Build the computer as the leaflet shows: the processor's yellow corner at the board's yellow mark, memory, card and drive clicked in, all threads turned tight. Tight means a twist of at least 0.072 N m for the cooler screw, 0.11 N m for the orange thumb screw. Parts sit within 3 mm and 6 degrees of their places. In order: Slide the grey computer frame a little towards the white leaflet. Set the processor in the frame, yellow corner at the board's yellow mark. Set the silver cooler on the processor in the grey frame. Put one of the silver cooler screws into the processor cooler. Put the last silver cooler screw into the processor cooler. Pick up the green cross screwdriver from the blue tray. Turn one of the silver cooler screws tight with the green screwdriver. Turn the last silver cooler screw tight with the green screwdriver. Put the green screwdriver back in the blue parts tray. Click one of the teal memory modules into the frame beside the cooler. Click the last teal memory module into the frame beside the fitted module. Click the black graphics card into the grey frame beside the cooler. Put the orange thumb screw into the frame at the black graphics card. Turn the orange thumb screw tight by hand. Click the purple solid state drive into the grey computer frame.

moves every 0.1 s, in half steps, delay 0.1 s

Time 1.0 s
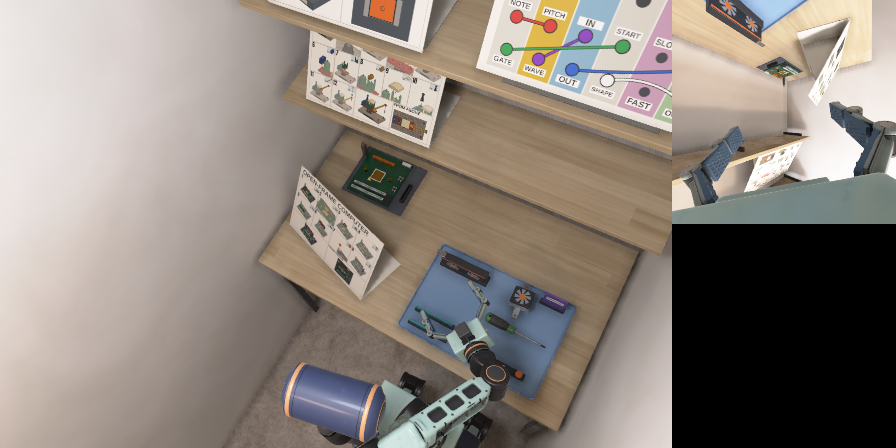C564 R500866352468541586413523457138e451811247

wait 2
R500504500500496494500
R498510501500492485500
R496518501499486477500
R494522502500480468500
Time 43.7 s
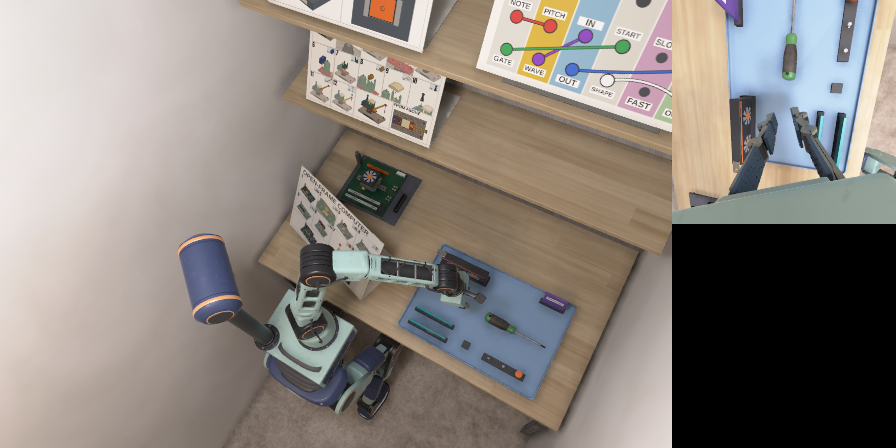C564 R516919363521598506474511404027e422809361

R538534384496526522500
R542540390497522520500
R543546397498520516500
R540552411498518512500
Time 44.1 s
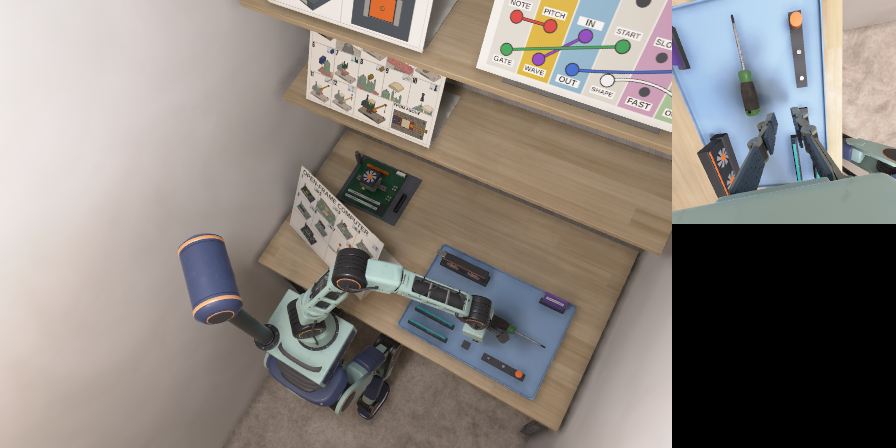C564 R525928339505600501456503410027e441818360

R534556432497514507500
R521548461
R509540482498504499500
R503520497
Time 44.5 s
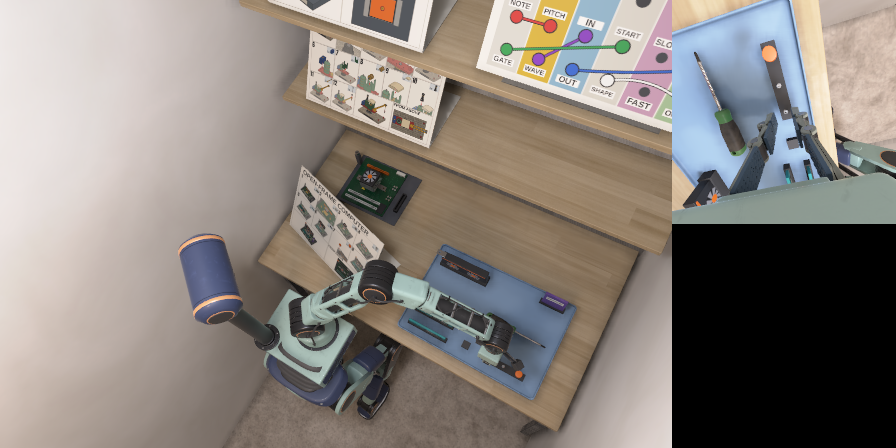C564 R531939326499600500448500415027e457830355

R502508501
hold
hold
hold
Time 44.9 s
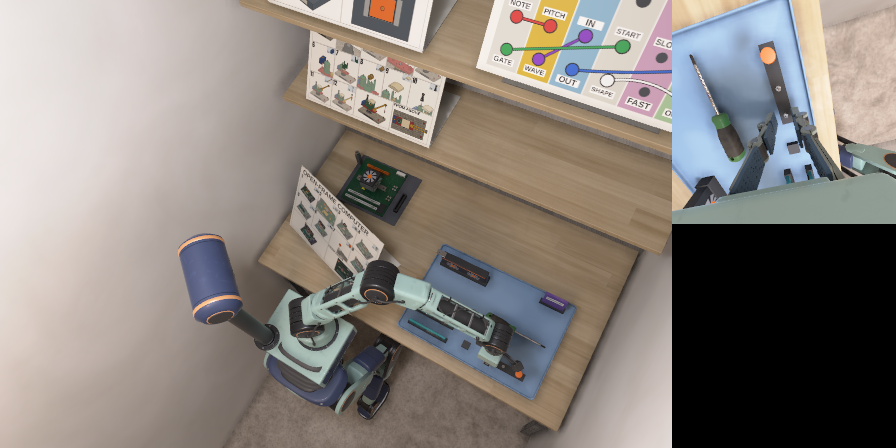C564 R531941325500600500447500415027e458831355

hold
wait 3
R494510500500498500497
R489520500500498500494
R494524500
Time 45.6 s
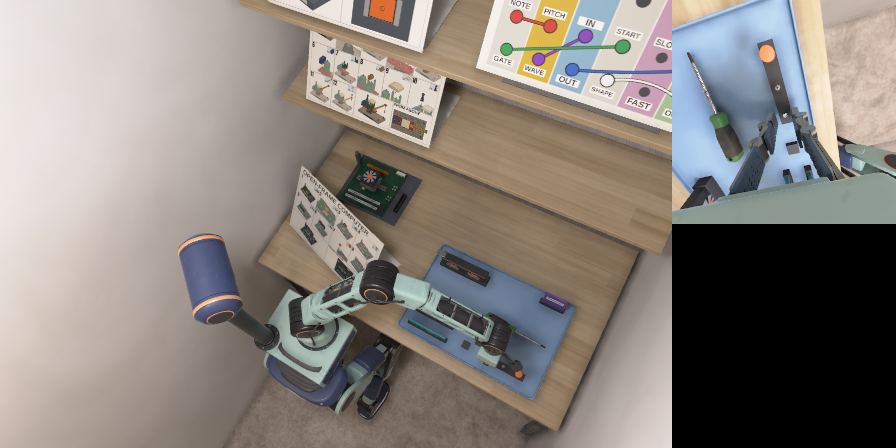C564 R530942325500600500448500415022e458831355

R498522499
hold
R501504498
R500500500500500500479
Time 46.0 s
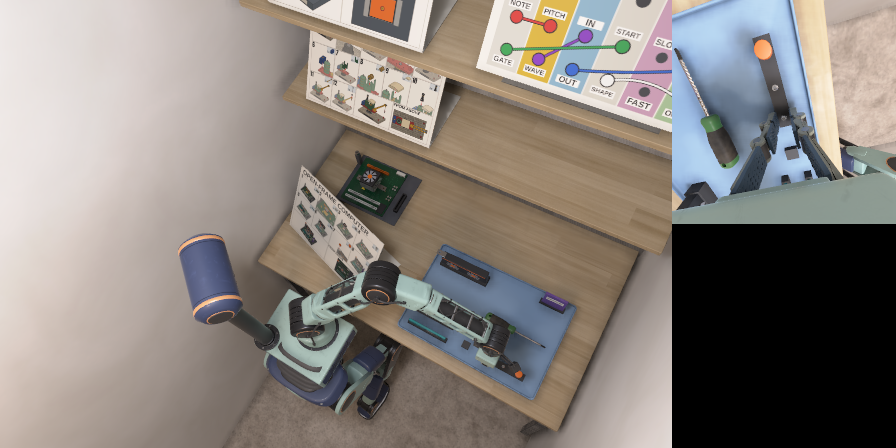C564 R530946325500600500448500415021e459832355

R500500500
hold
hold
hold
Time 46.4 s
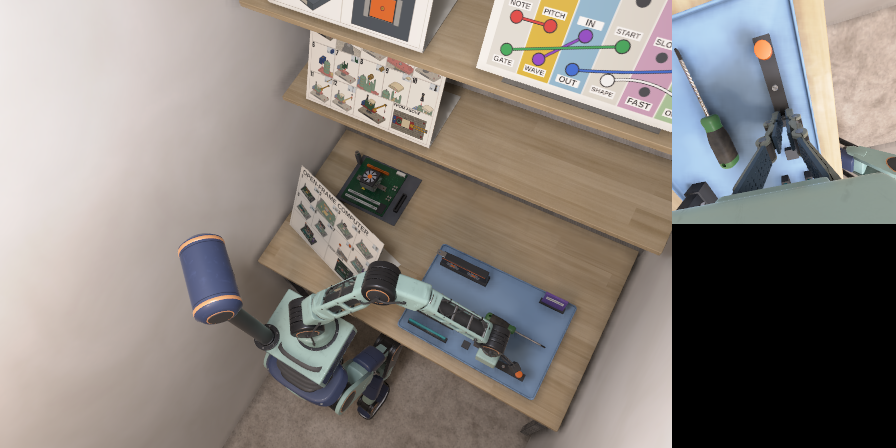C564 R530946325500600500448500414008e459832355

hold
R499482502
R495462507
R482448530501500498500
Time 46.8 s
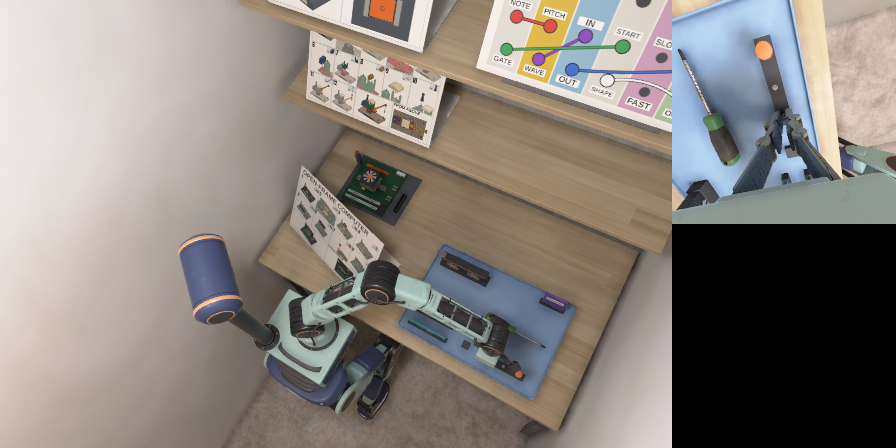C564 R530943326500600500448500415008e458832355

R468446556500500496500
R458448582499500491500
R452454599500500489500
R449464607503500486500
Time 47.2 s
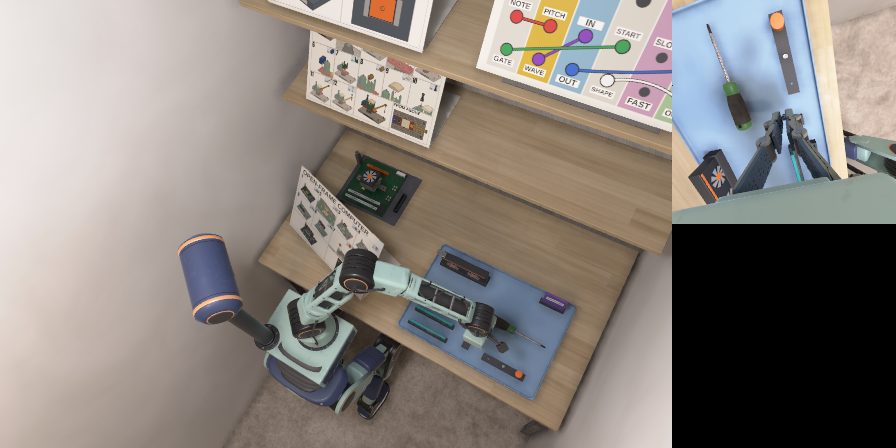C564 R522932340506600500448503415008e446821360

R452470610504500484500
R453472613506500483500
R455476613508500484500
R456478611510500485500
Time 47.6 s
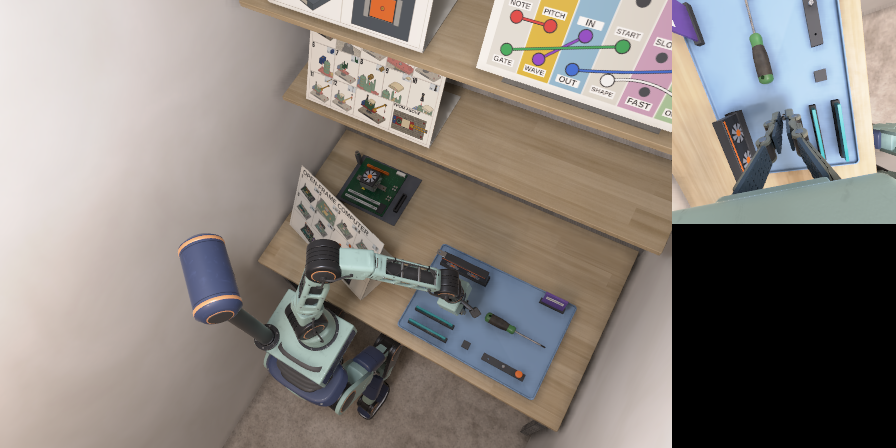C564 R512925364519598502449512415008e425811364

R455480613511498487500
R452482615512498492500
R452484616512498496500
R450484614513498501500
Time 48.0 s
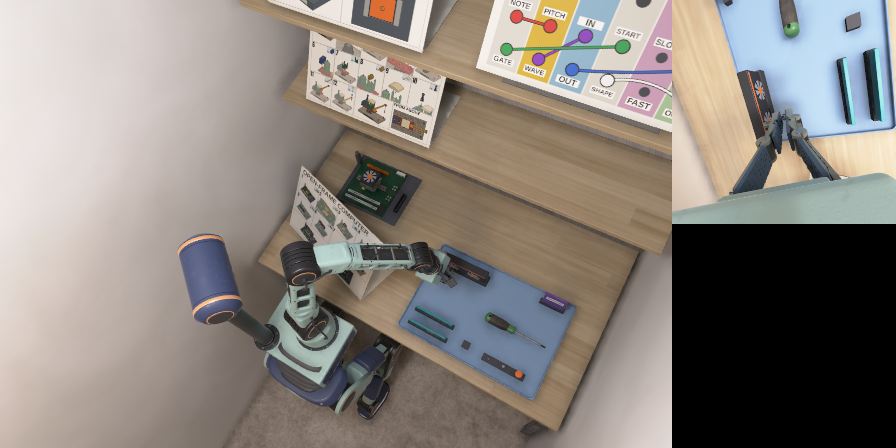C564 R502920389528595510451523416007e411806362

R447486612512498502500
R442488613509498504500
R442490608509498505500
R438490607508498507500
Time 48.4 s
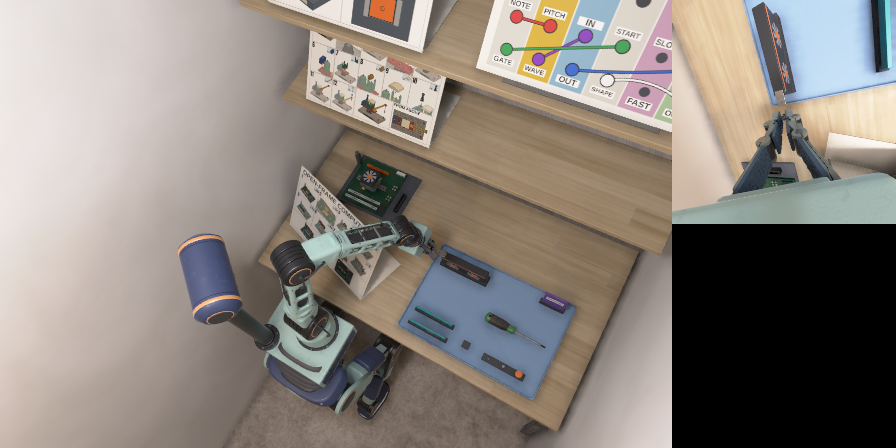C564 R489918415527595517452529417007e406806362

R435490604508498507500
R430492606508498507500
R429494602505498508500
R426496600502498511500
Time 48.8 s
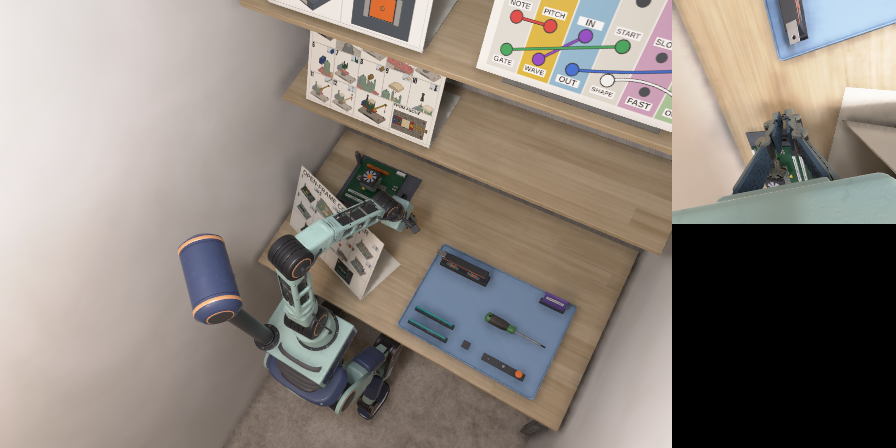C564 R474916438521595522451530418008e405806366

R422498599499498513500
R422498599494498515500
R420500598490498515500
R423504595486500514500
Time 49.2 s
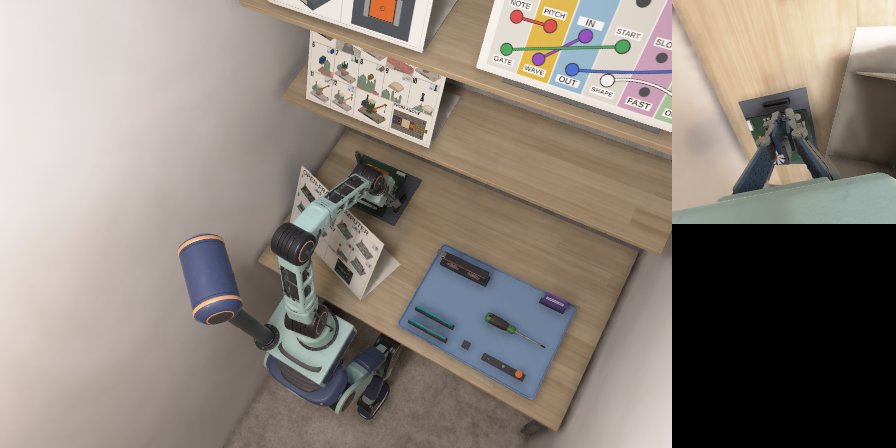C564 R457915459512597519449522417007e405809377

R423506597484500513500
R424510598483498511500
R428516599484500509500
R433524599489500507500
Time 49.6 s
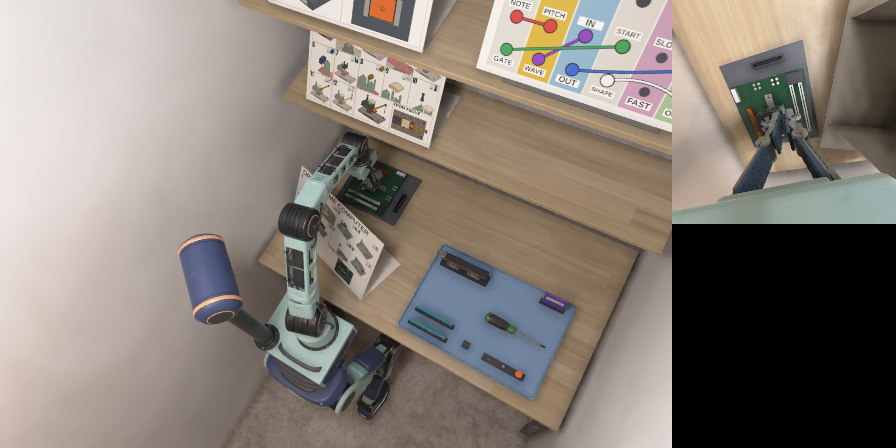C564 R440917481503600506448507415007e406817396

R439536594492500505500
R457556569
R477570538500500500500
R492560516
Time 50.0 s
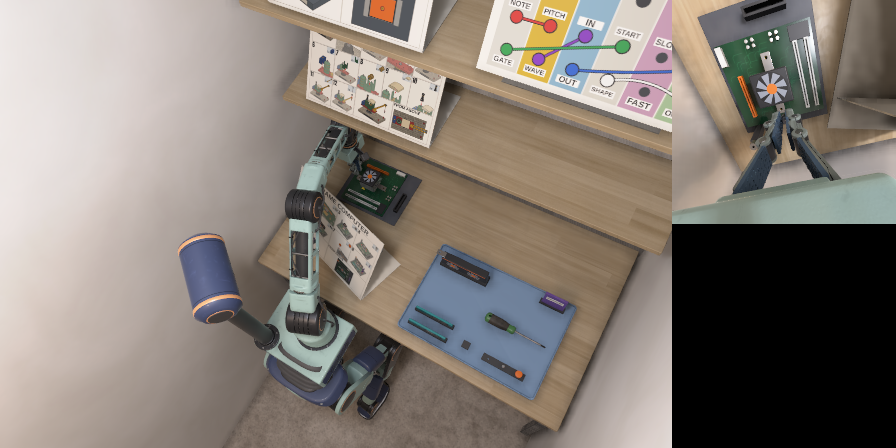C564 R429927498500600499448499415008e405832416

R498546506
R502524501
hold
hold
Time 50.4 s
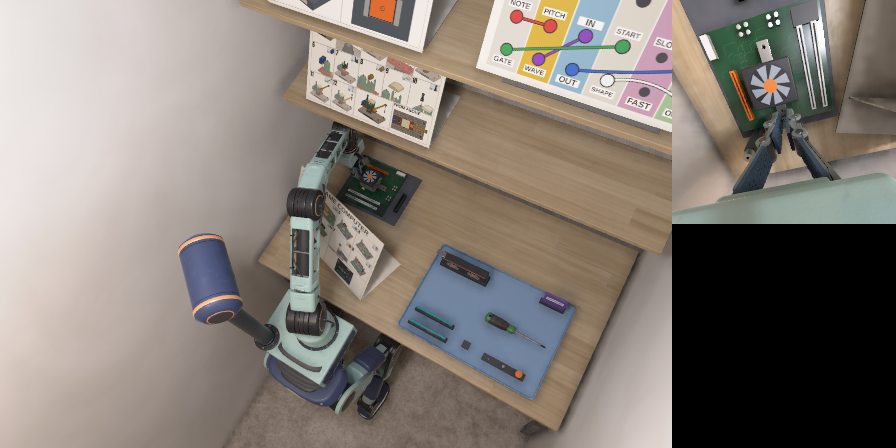C564 R428936500500600500448500415007e405836419

hold
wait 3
R502510501495500502500
R506520502492500505500
R505516504492500503500
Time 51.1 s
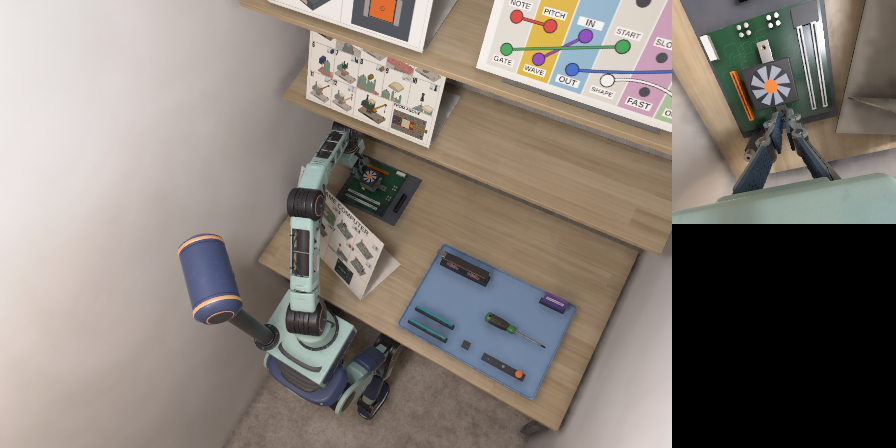C564 R428936499499600499448499415007e406837420

hold
R498500499
hold
hold
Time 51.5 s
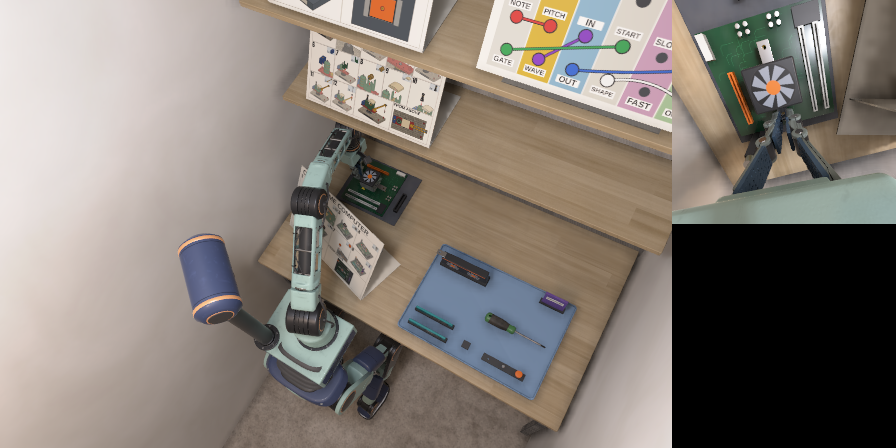C564 R429938500498600495448495415008e407841422

R500504500
R500510500
R498512499
R498508499
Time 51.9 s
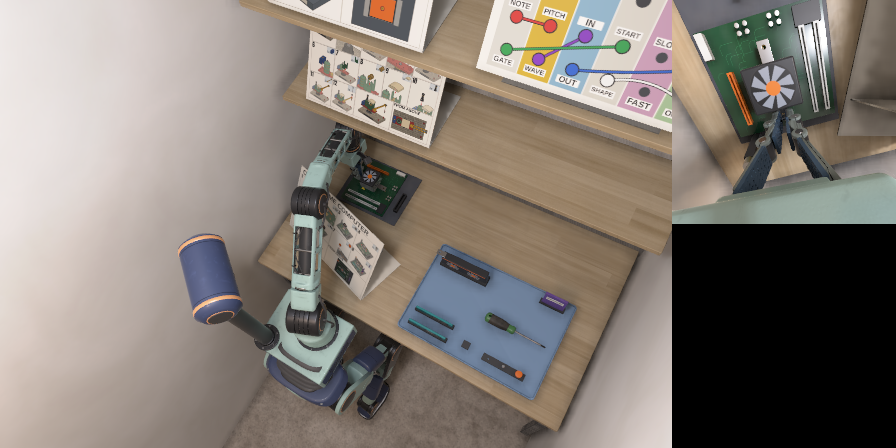C564 R429939500498600495448495415008e407841423

R500504500
hold
hold
hold
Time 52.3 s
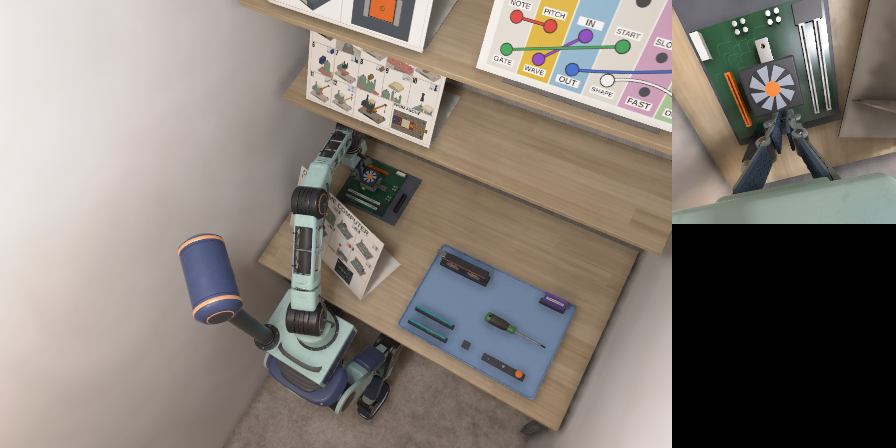C564 R429940500498600495448495415008e407841423

R500502500
R500504500
R500504500
R500504500
hold
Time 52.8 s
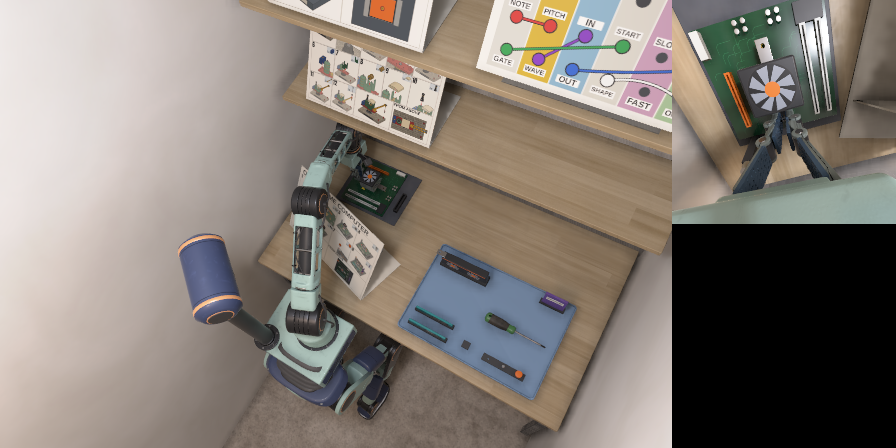C564 R429941500498600495448495415008e407841423

hold
hold
R500502500500500500510
R500500500
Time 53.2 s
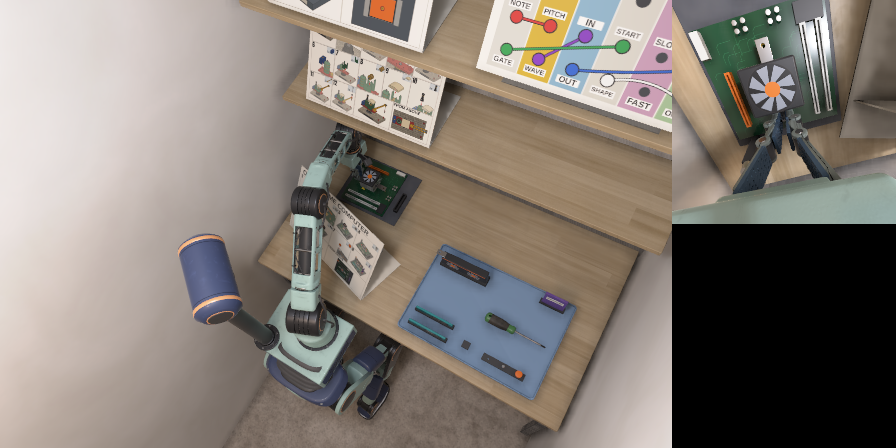C564 R429941500498600496448495415008e407841423

hold
hold
hold
hold
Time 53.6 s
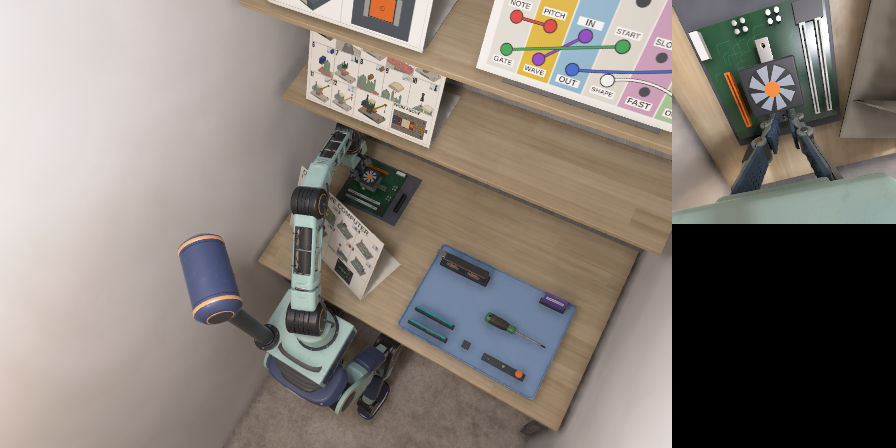C564 R429941500498600496448495415017e407841423

hold
R500484500
R502462501
R503434497
R510420485
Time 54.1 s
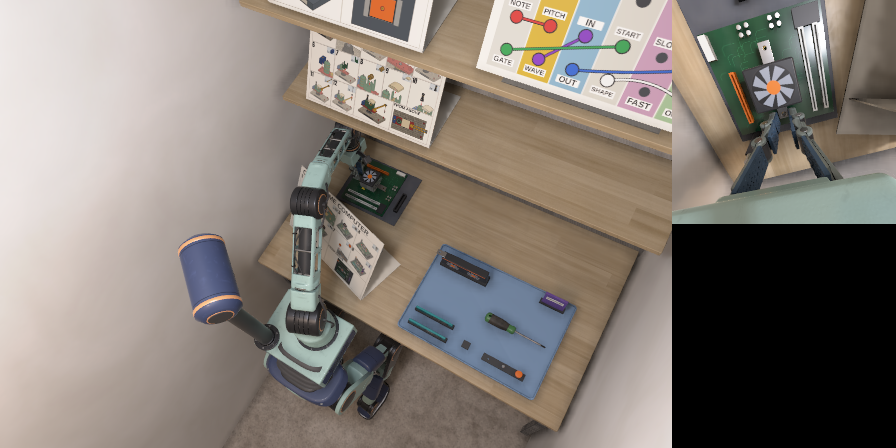C564 R429935500498600496448495415018e407840422

R532426450504500500500
R555440416510500497500
R568458400513500494500
R571472398515500493500
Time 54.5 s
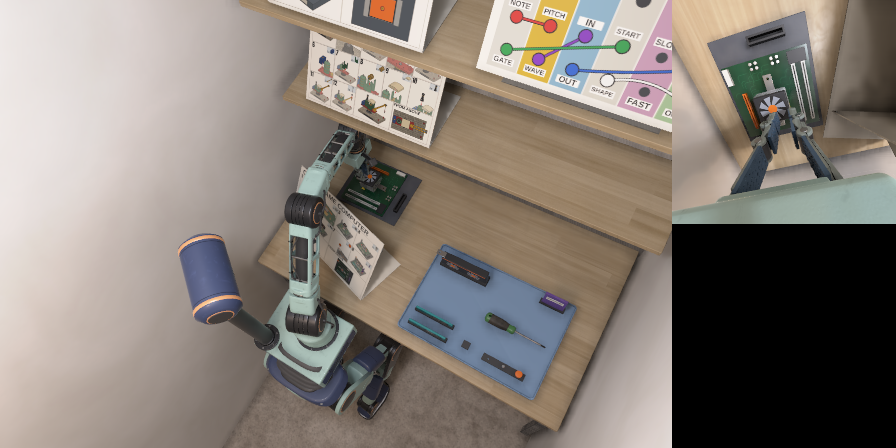C564 R438920487500600502448501415018e407827409

R576482394517500489500
R580486391518500487500
R578490395516500485500
R580494398515502484500
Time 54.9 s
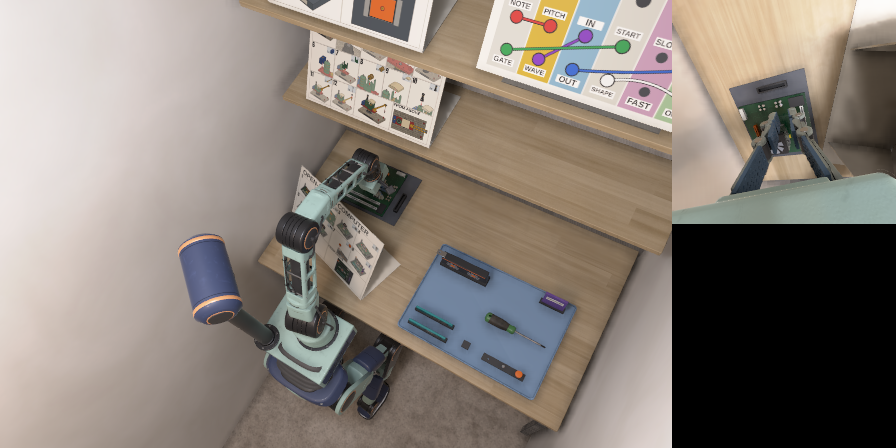C564 R455916464508598516449518416018e407812386

R580496396510502485500
R578498397506502485503
R578500395501502487500
R577500394497502490505
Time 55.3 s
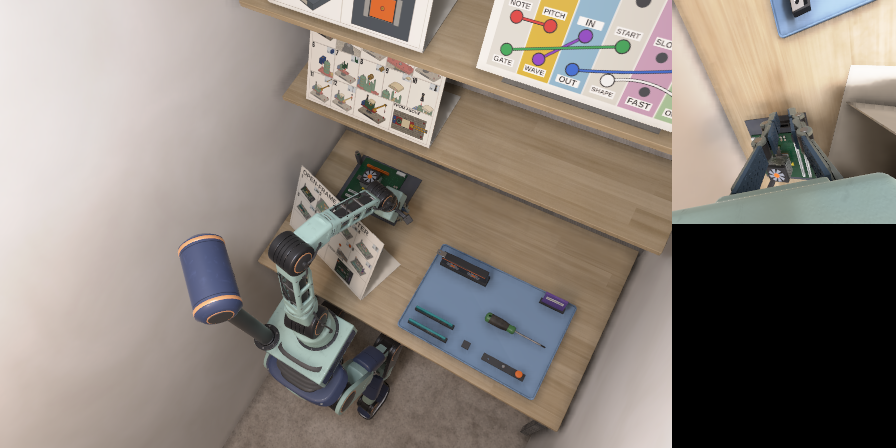C564 R472915441520595523451530418020e405807369

R575504392495502492500
R572504388492502493500
R572506388489502494500
R570508388489502494500
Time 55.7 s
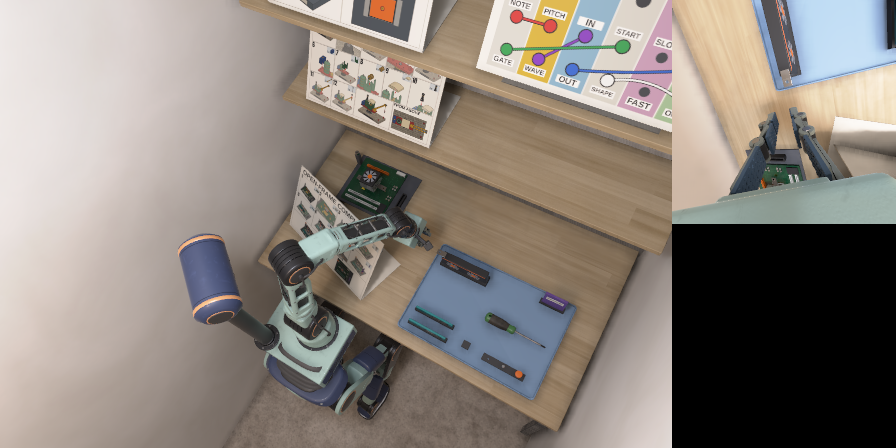C564 R489916417525595519452530418023e405806363

R566508388489502494500
R564510387491502495503
R563512385490502498500
R562512382487502501500
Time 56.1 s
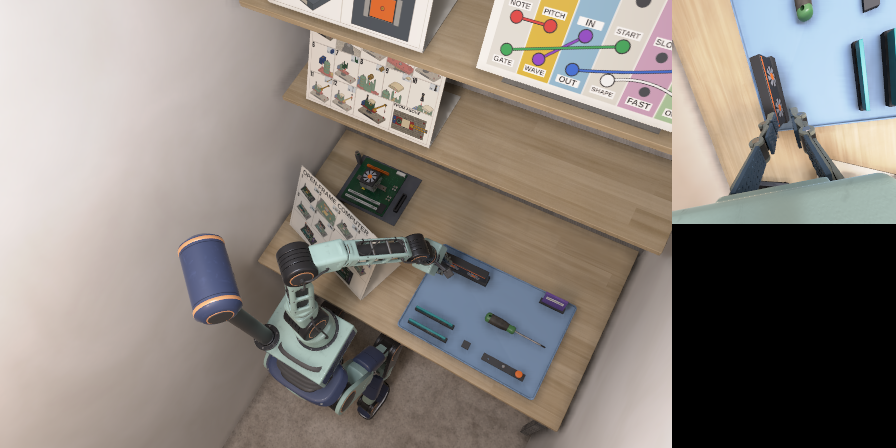C564 R503918392529595513452526416025e409806362

R560514382487502506500
R557516385488502510500
R557518385488502515500
R557520385491500518500
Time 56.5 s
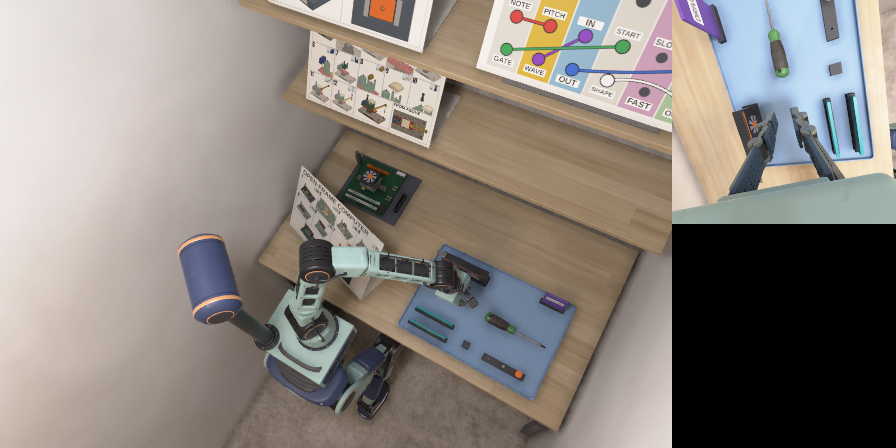C564 R516921365522597504450515415026e421809364

R557522385493500519500e597544486
R559526383495500518500
R560530388498500516500
R559536390499500515500
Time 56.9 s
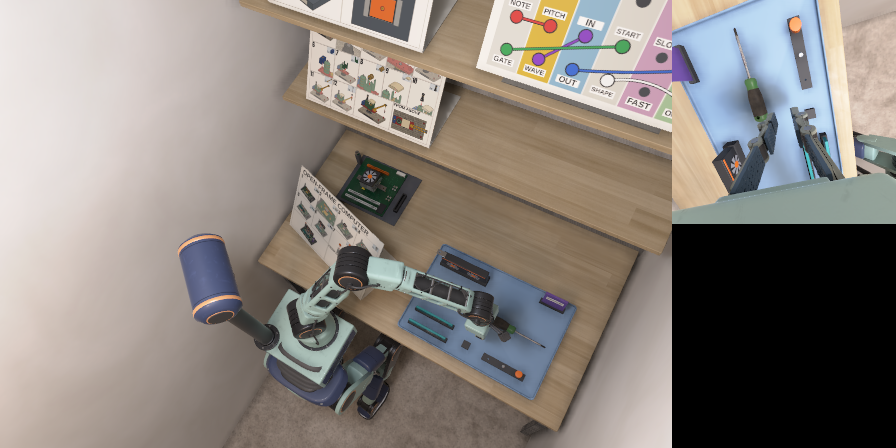C564 R529926340507600500448504415026e442819361

R553542407498500510500
R547548422498500506500
R532548450499500502500
R515540478
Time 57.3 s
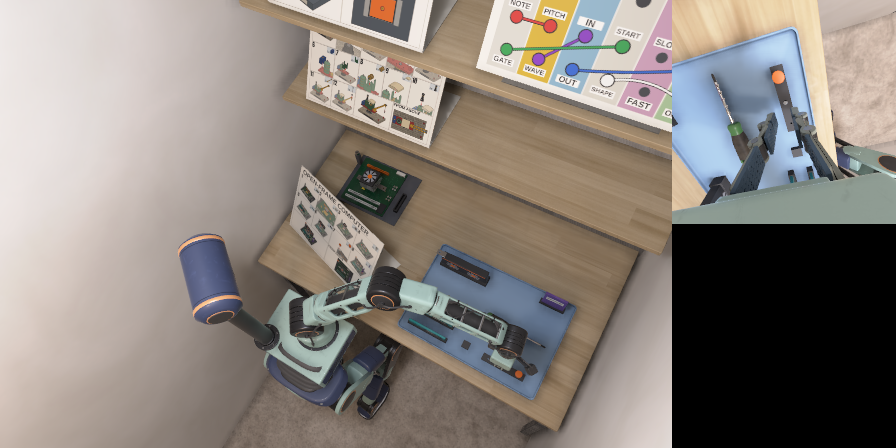C564 R540936320499600500448499415026e462835352

R504522495
hold
hold
hold
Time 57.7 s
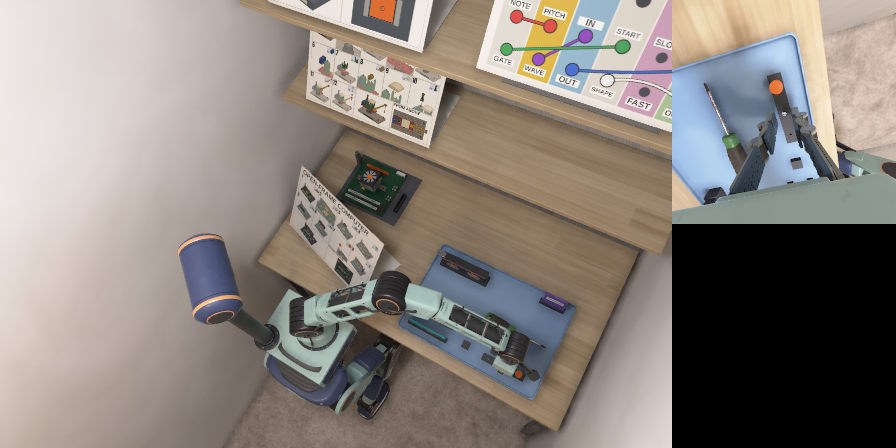C564 R541941319499600500448500415026e465839350

hold
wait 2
R500510500500500500497
R498520499500502500495
R498526499
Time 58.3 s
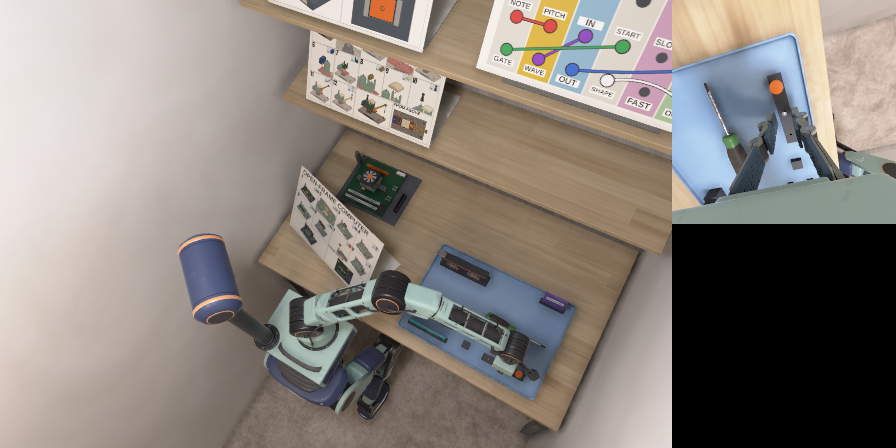C564 R541941319500600500448500415025e465839350

R500522500
R500512500
R500504500
hold
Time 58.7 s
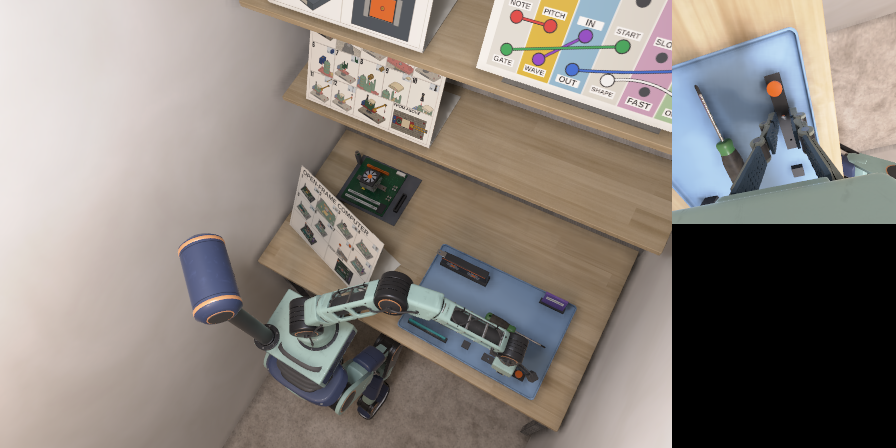C564 R540946319500600500447500415021e466840350

R500500500499500497479
hold
R500498500500500500500
R500500500
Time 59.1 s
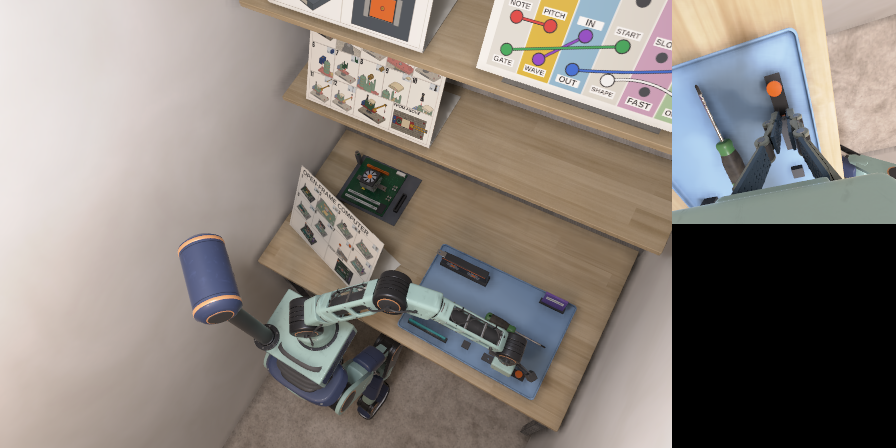C564 R540946319501600500447500415008e465840350

hold
hold
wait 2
R499482502
R496460509
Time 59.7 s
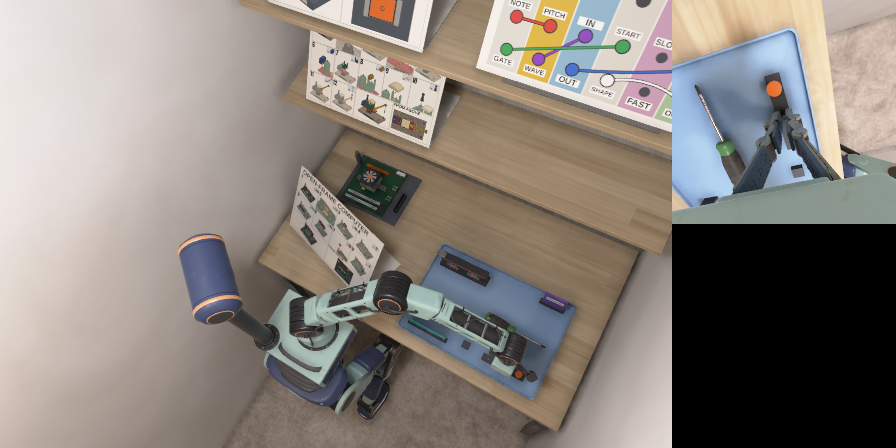C564 R540946319500600500447500415008e465840350

R483444534499500497500
R467444560500500496500
R453446585500500489500
R447456600499500485500
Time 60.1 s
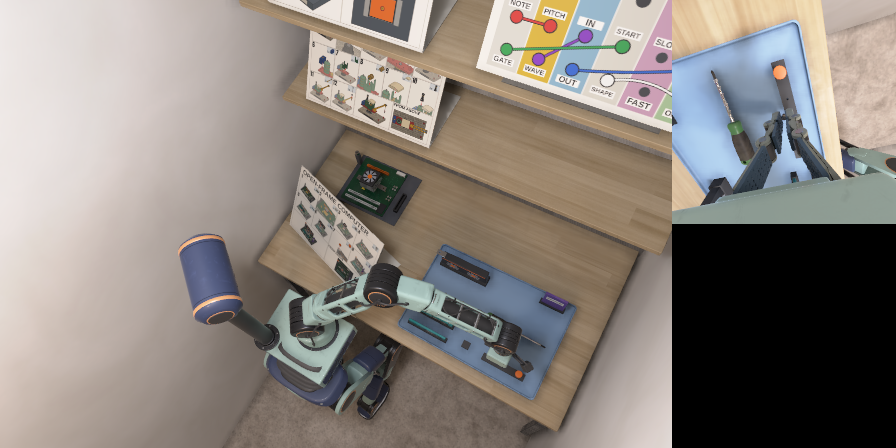C564 R537935326503600499447501415008e458831355

R444464607502500484500
R444472609505500482500
R441476610505500481500
R440478612507500481500
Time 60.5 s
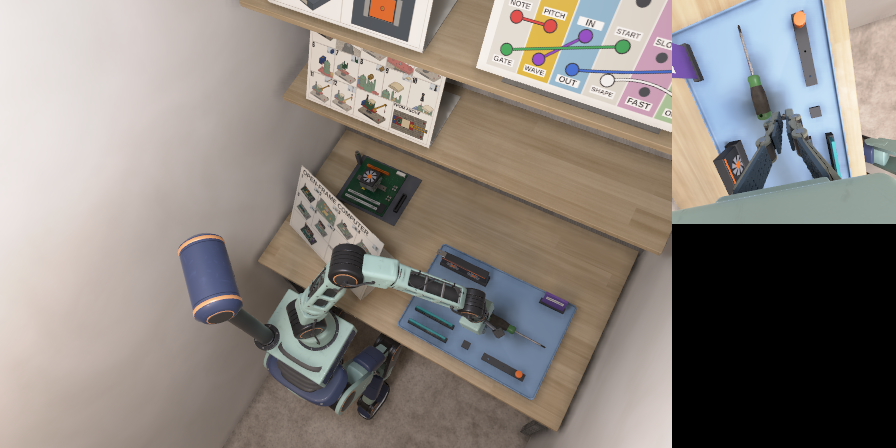C564 R525927349517599500448509415008e436816363

R441482615510498485500
R441484615512498490500
R440486612512498496500
R440488612511498500500
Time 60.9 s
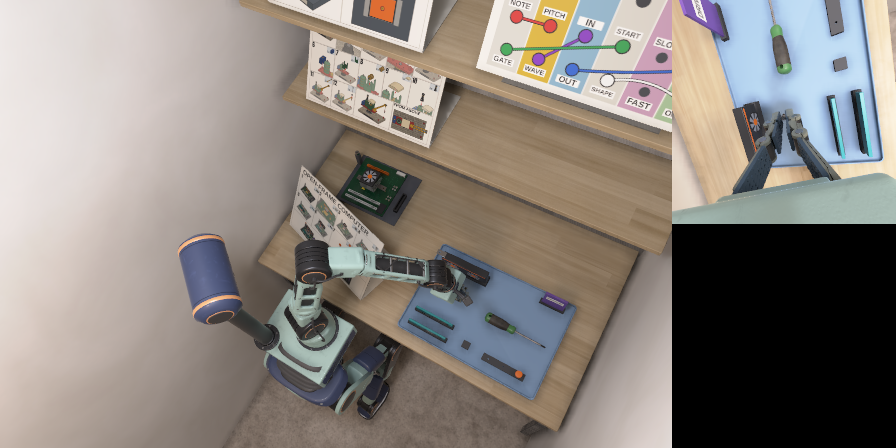C564 R512922374529595507451521416008e417808363

R440490614509498504500
R440492614509498505500
R441494610509498505500
R439496616511498506500
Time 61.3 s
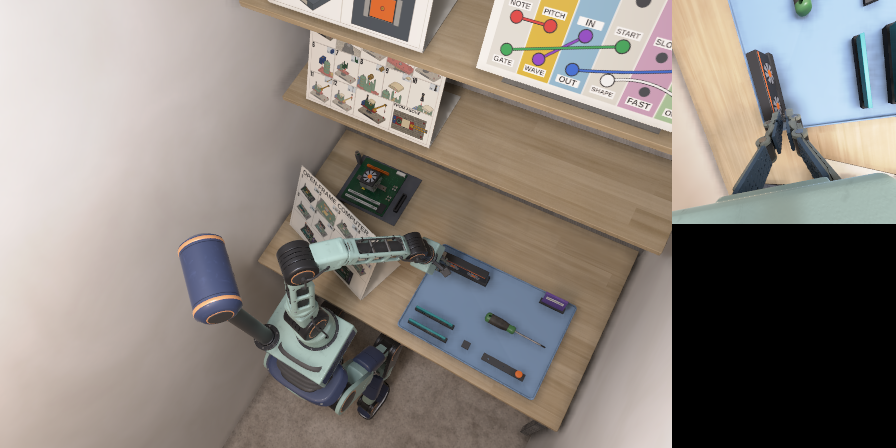C564 R498920399529595513451526417008e409806363

R439496616510498508500
R440498612508498507500
R440500614505498510500
R437502615499498515500
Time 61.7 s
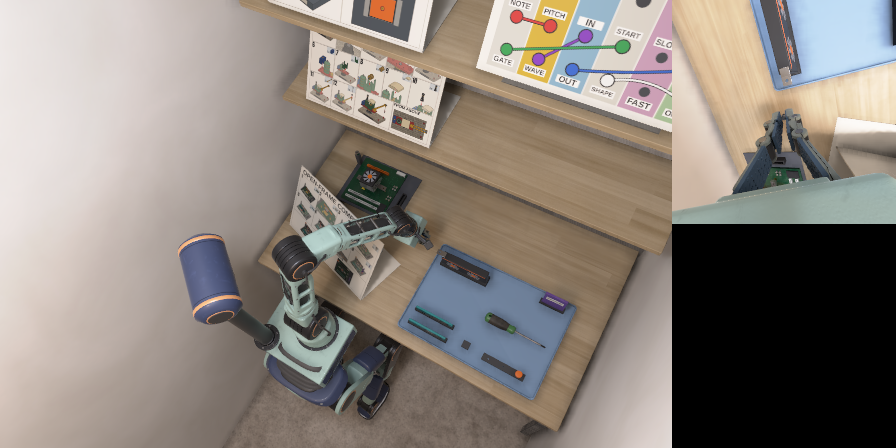C564 R485919424524595519451529418008e407806366

R440504614494500517500
R440508612491500518500
R440512612487498517500
R439514610485498516500
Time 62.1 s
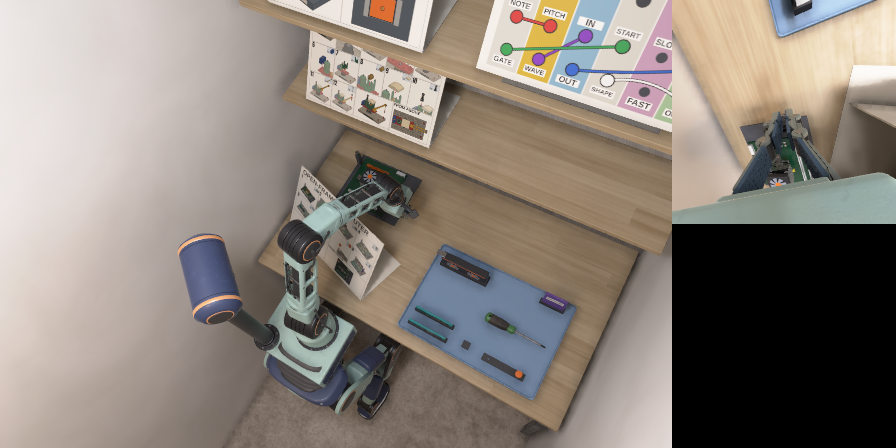C564 R471920450512598515448519417008e410811381

R439520610486500514500
R442526608488500510500
R448538598489500507500
R457546580494500504500
